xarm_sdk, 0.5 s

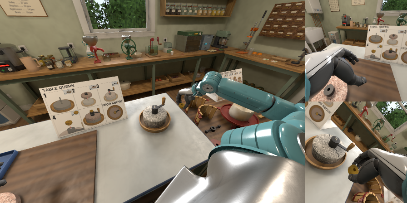R 346 -495 166, 1 0 -100, 96 -28 1, 28, tips 15 25 124, 24 69 125, 6 68 125. L 504 221 196, 16 -62 -77, -97 -25 0, 57, tips 15 -11 125, 24 -83 126, 6 -84 125. Base. Head -42 38. Camera 118 -57 557, 59 -52 -62, -67 -75 0
right.set_servo_cartesian([346.2, -494.8, 165.7, 179.6, -0.2, 73.9])
right.set_gripper_position(248)
right.move_thumb(15.0, 25.3, 124.1)
right.move_index(24.1, 68.7, 125.4)
right.move_middle(6.1, 67.9, 125.2)
left.set_servo_cartesian([503.6, 220.5, 196.1, -179.9, -40.0, -75.4])
left.set_gripper_position(507)
left.move_thumb(15.2, -10.8, 124.5)
left.move_index(23.9, -82.8, 125.6)
left.move_middle(6.2, -83.5, 125.3)
base.move(0.0, 0.0, 0.0)
head.move(-41.8, 38.3)

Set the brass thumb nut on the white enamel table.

right.set_servo_cartesian([328.3, -509.6, 64.6, 179.8, 0.0, 59.8])
right.set_gripper_position(118)
right.move_thumb(18.0, 42.2, 119.1)
right.move_index(22.5, 58.8, 123.1)
right.move_middle(6.0, 62.0, 123.5)
left.set_servo_cartesian([503.7, 220.5, 196.1, -179.9, -39.9, -75.4])
left.set_gripper_position(511)
left.move_thumb(15.4, -10.5, 124.5)
left.move_index(23.8, -83.0, 125.6)
left.move_middle(6.2, -83.7, 125.3)
head.move(-41.6, 38.3)
